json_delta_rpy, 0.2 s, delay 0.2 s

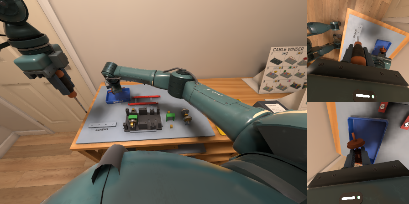R 644 42 85, 49 8 -87, -86 -14 -50, 19. L 455 168 277, -1 0 -100, 99 -16 0, 29. Base. Head -18 47. Camera 105 -25 498, 65 -21 -73, -31 -95 0

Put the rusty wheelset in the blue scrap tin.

{"right": {"position": {"x": 1.9, "y": 0.5, "z": -11.9}, "grip": 0.00}, "left": {"grip": 0.00}}
